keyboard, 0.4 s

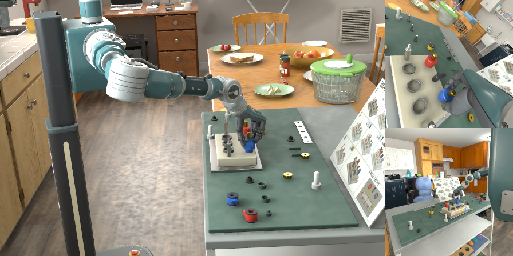R 143 657 1553, -1 100 0, 79 1 61, 27, tips 15 25 124, 24 67 125, 6 69 125, -10 43 56, -22 42 51. Base. Camera 1548, -2 36 93, 100 5 0

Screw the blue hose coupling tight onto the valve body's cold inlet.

> e30 x15
